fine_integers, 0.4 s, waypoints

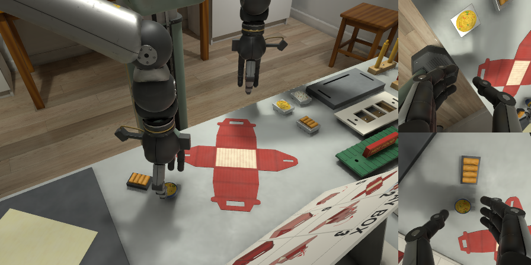R 503 -239 54, 0 0 -100, -78 63 0, 61, tips 0 -40 145, 23 38 147, 0 38 147, -23 38 147. L 336 110 83, 14 -10 -99, 80 -58 17, 30, tips 0 25 145, 23 -23 147, 0 -23 146, -23 -22 147. Base. Camera 921 -387 577, -65 36 -67, 51 86 -2
50296,-23933,5352,13536,-28343,44,6092,0,-4025,14502,2303,3837,14711,0,3837,14711,-2303,3837,14711,33584,11025,8343,26630,13523,1210,3034,0,2474,14503,2303,-2340,14659,0,-2330,14625,-2303,-2248,14653,0,0,0

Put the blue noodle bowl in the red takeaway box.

50342,-23911,5012,13539,-28345,40,6050,0,-3848,14503,2303,3657,14712,0,3656,14712,-2303,3656,14712,33570,11021,8352,26626,13522,1205,3033,0,2486,14544,2303,-2385,14649,0,-2342,14619,-2303,-2269,14653,2,-2,1
